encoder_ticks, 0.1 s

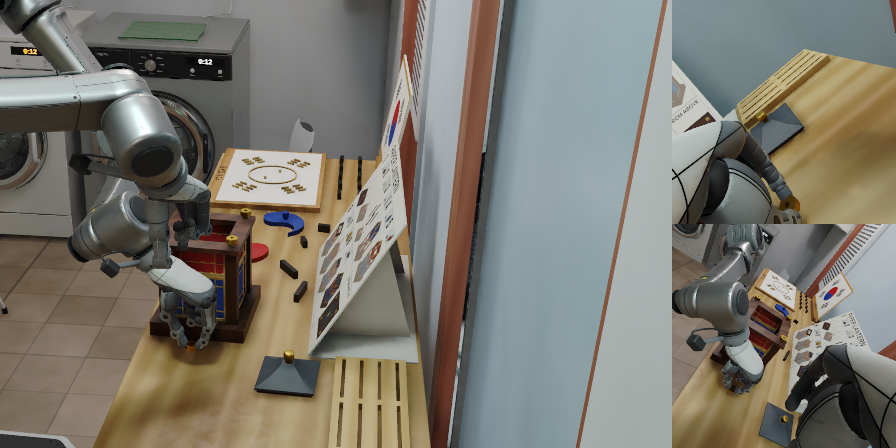R joints 49 81 -50 108 116 -60 -51, 562 -351 301, 0 0 -100, 17 99 0, 26, tips 15 21 122, 17 80 123, 7 47 80, -11 43 71. L joints 44 1 -81 79 5 -81 90, 532 -166 48, 0 0 -100, -100 5 0, 1, tips 17 -40 133, 17 -66 135, 7 -47 76, -11 -43 68. Torso joints 851. Base. Camera 848 -1397 842, -6 91 -41, 100 9 4
2606,2971,1474,3278,3365,1364,1469,26,15,21,122,17,80,123,7,47,80,-11,43,71,2545,2061,1121,2952,2103,1130,3077,1,17,-40,133,17,-66,135,7,-47,76,-11,-43,68,851,0,0,2048

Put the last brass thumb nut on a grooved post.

2606,2971,1474,3279,3366,1363,1469,26,15,21,122,17,80,123,7,47,80,-11,43,71,2590,2116,1132,3070,2159,1127,2988,0,21,-76,115,25,-27,114,7,-47,73,-11,-43,65,849,0,0,2048
